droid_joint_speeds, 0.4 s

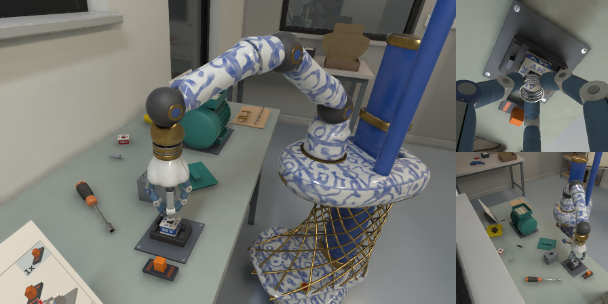R joints -18 50 6 60 -5 69 -123, 623 216 85, 2 1 -100, -84 55 -1, 22, tips 0 -19 146, 16 9 146, -17 9 146. Torso joints 462. Base. Camera 665 725 536, -28 -82 -50, -95 29 6

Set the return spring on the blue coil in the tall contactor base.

[-0.02, 0.02, -0.01, 0.03, -0.02, -0.05, 0.02, 0.95, 0.000, 0.000, 0.000, 0.000, 0.000, 0.000, 0.000, 0.000, 0.000, 0.000, 0.000, 0.000, 0.000]
